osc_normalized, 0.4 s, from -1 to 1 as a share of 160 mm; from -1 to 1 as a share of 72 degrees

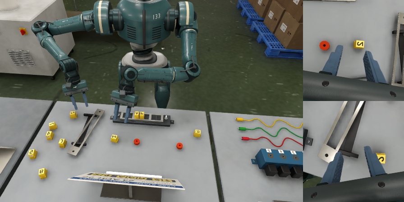R 404 -319 91, 37 16 -92, 38 -93 -1, 42. L 524 -104 132, 50 -20 -84, -36 -93 1, 41. Base. Camera 1100 9 822, -71 3 -71, 2 100 2

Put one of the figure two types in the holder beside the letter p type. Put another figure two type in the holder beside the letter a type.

[-0.019, -0.286, -0.154, -0.001, 0.005, -0.153, 0.24, 0.160, -0.195, -0.328, 0.020, 0.045, 0.070, 0.25, 0.000, 0.000, 0.000]
